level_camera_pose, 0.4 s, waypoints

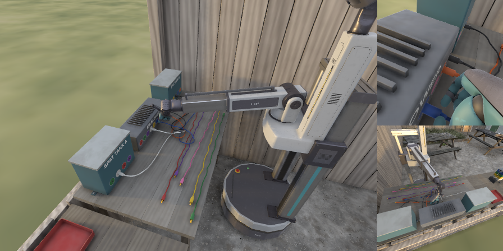R -187 850 1115, -41 91 -3, 29 17 94, 0, tips 16 33 103, 18 65 104, 7 32 70, -7 29 64, -18 31 56. Base. Camera 902, 1 62 78, 100 -2 0
R453713529459591497529517594000t500500500i500500500m500500500r500500500l500500500 B500500500

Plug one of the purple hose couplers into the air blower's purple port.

R468703538459591505545516588009t501494502i500503501m499503514r499502513l500501513
